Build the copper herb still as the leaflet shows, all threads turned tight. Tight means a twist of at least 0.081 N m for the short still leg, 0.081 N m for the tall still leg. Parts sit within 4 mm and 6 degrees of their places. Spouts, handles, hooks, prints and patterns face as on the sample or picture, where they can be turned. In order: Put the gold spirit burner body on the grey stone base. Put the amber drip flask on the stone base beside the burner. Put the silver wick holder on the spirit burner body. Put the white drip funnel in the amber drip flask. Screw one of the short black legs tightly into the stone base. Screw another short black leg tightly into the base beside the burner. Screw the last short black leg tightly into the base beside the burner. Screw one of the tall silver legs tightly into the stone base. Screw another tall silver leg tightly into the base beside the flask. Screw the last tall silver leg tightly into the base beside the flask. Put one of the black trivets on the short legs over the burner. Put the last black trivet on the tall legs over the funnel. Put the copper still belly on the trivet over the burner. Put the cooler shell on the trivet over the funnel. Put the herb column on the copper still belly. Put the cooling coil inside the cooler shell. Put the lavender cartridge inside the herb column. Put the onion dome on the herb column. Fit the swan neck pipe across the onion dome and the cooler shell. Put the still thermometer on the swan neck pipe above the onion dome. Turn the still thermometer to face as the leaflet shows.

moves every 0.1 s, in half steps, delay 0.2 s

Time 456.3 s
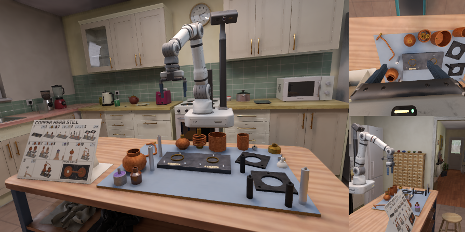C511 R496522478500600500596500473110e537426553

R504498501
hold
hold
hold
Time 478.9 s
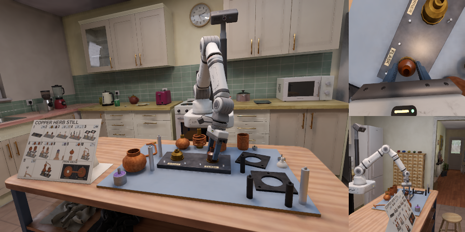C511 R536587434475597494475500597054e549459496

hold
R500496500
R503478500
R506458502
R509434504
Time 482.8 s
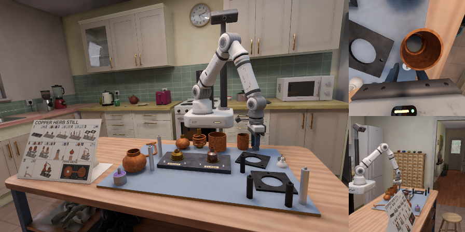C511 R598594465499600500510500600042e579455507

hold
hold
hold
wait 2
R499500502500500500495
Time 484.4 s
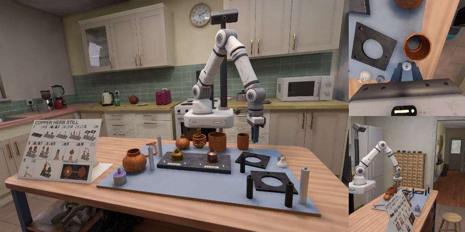C511 R597581465499600500510500600024e575447514

R444434490
R433448487
R424460486
R412474482
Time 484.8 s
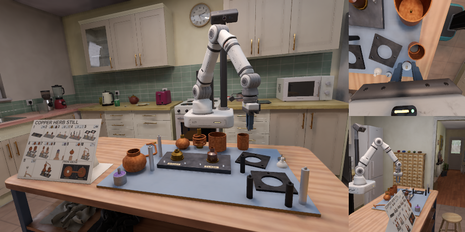C511 R588564463500600500510500600024e566439523

R402484480
R389496478
R381506477
R375514476
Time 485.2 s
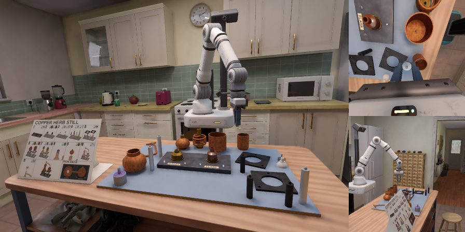C511 R571558460500600500510500600024e558436525

R375516476
R374516474
R374514474
R374516474
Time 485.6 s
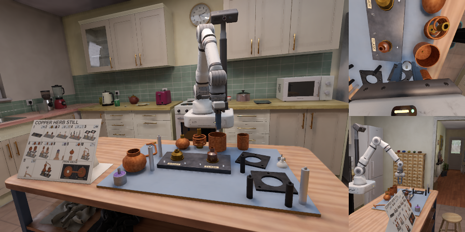C511 R546560455500600501510499600024e547438521

R374516474
R374516474
R380518476
R402532482
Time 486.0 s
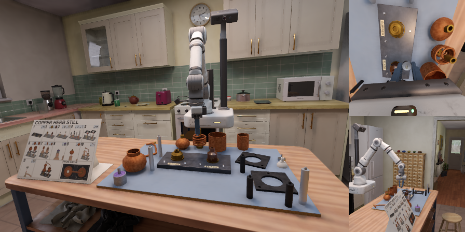C511 R520564449500600501510499600024e535442516

R430544488
R463548491
R486540495
R498526499
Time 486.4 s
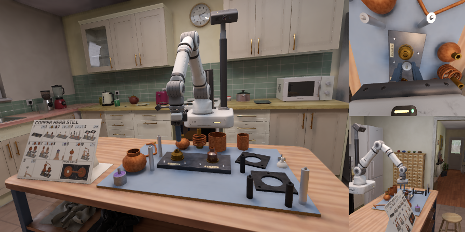C511 R500570446500600501510499600024e524449510

R500514503
hold
R500500500
hold
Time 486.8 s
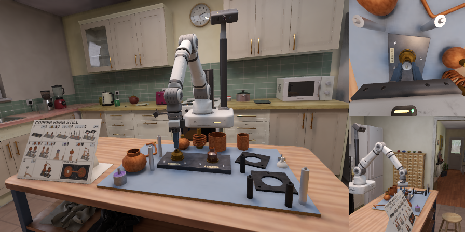C511 R498576445499600501510499600024e522453507

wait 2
R500504500
R502506501
R500508500
R500508500
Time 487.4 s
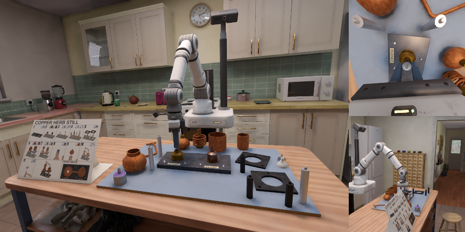C511 R498576445499600501510500600024e522453507

R500508500
R502508501
R500506503
R499506502
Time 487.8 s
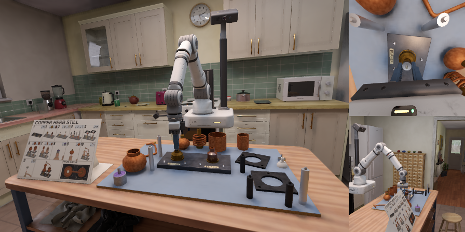C511 R498578445499600500510500600024e522454506

hold
R500502500
hold
hold
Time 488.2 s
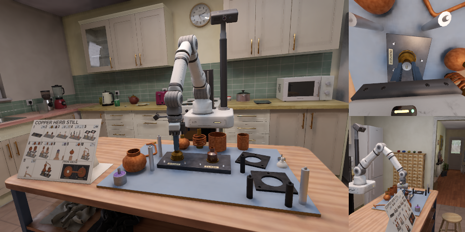C511 R498579445500600501510499600024e521455506

R500502500
R500504500
R500506500
R500506500
R500506500
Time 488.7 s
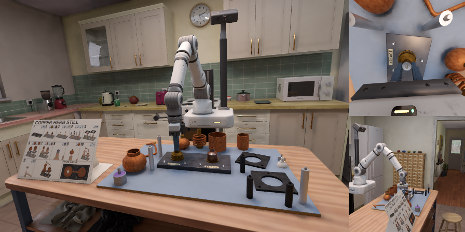C511 R498580445500600501510499600024e521455505

R500506500
hold
hold
R500502500
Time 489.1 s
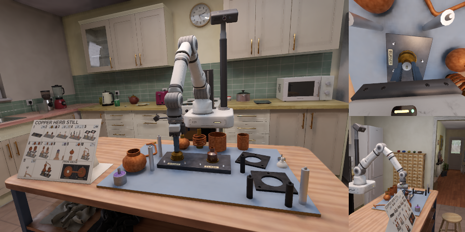C511 R498581445499600500510500600024e521455505

R500500500
hold
hold
R500500500500500500532
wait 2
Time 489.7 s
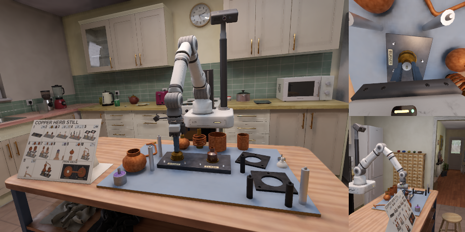C511 R498581445499600501510500600024e521455505

hold
hold
hold
hold
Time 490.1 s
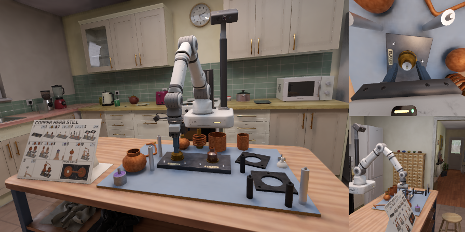C511 R498581445500600501510499600054e521455505

hold
R500488500
R500468500
R508446499501500498500
R521430498501498496500
R550440489504494491500
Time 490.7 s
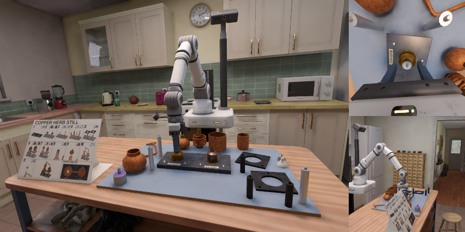C511 R498578445499600501510500600056e521454506

R588470479507488483500
R618498471510484475500
R631512467510482473500
R634512470508480471500
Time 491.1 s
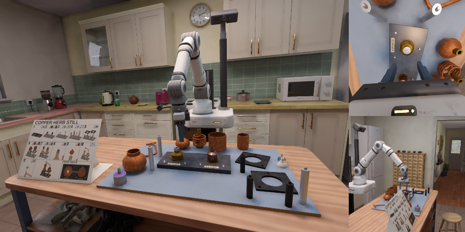C511 R508567443506600503506496600056e526450509

R636512471508480471500
R635512468505482472500
R635514468505484472500
R635512468505484469500
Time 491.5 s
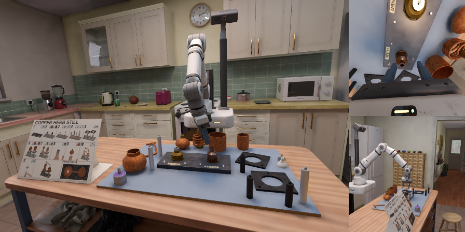C511 R535569437524596512491490599056e534455501

R635512468505484469500
R633512467503484468500
R635512468502484470500
R633512467500484468500
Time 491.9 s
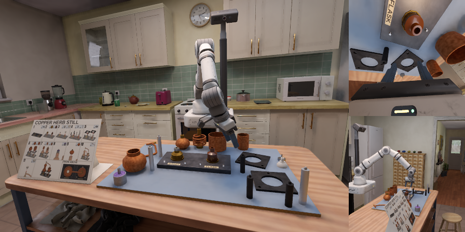C511 R562572430541589519477489597056e543464493

R633512467500484468500
R621518470501488471500
R601528475500490476500
R569536482498494482500
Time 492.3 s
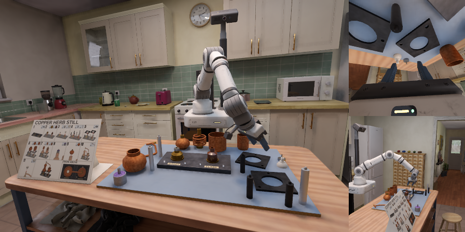C511 R590574423556579526464494593056e552476485

R534540490
R511532495
hold
hold
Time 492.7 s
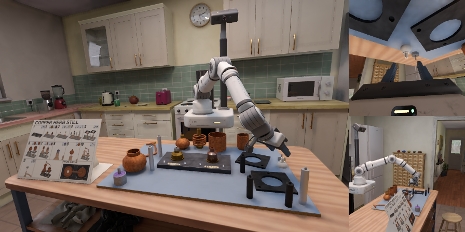C511 R605580420564571530459499591056e558488480

R500500500501500498500
hold
R500500500500500500500
hold
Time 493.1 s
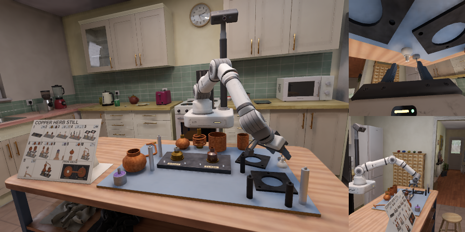C511 R605583419564571529459499591056e558490479

hold
hold
R507518505
R513536509
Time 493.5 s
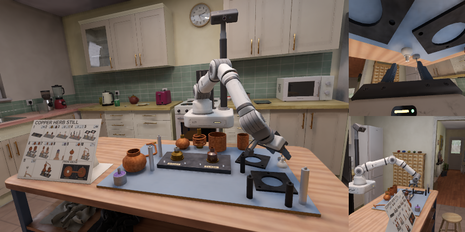C511 R605583419564571529459499591056e558490479

R519550511
R517548510
R511536508
R507522505
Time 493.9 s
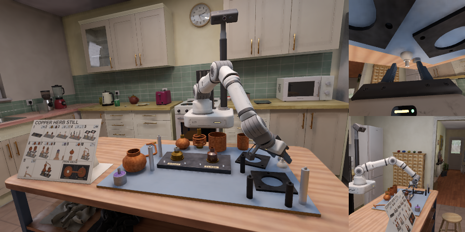C511 R607589421564571529459499591056e560493478

R504508501
hold
hold
hold
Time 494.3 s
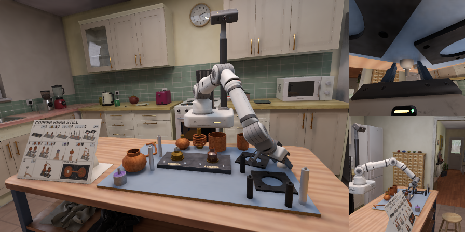C511 R609594422564571529459499591056e561496477

R499500502500500500479
hold
hold
hold
hold
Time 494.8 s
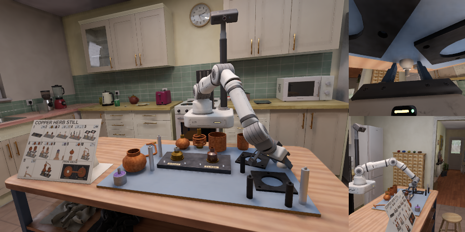C511 R609594422564571529459499591054e561496477

hold
R500500500500500500496
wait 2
R500480500500500500505
R498462503501500506500
R488452516505502521500
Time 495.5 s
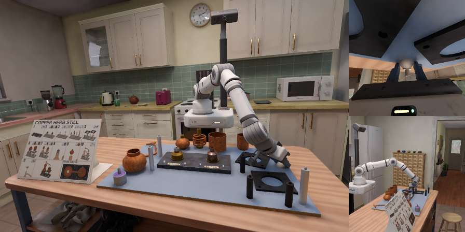C511 R609594422564571529459499591037e561496477

R480458532510506539500
R468476549513510561500
R459496562516514582500
R463504567513518592500
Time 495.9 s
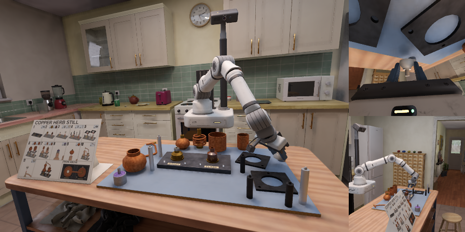C511 R606586426551580531463488592037e562486481

R469504564509520595500
R478500563505520597500
R486498561502518597500
R500494559496518595500
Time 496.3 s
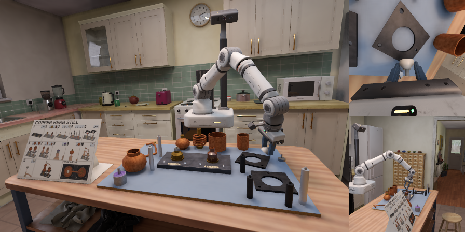C511 R599586439499594534491466593037e574476489

R510494559492516595500
R521490554486514596500
R530492551486512593500
R531508539487508574500
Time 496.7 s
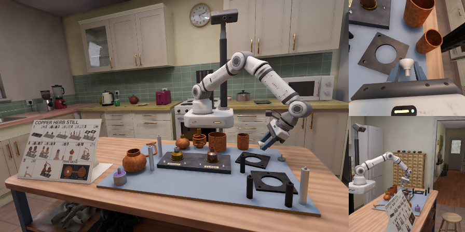C511 R599584451444576534524475594037e592481493

R524528529490504552500
R511540515495502528500
R504538508498500513500
R500526503
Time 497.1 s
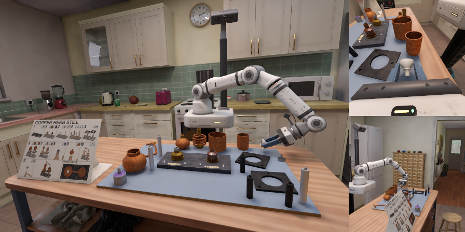C511 R605587458417546532535499594037e607500495

R500514500500500500500
R500506500
hold
hold
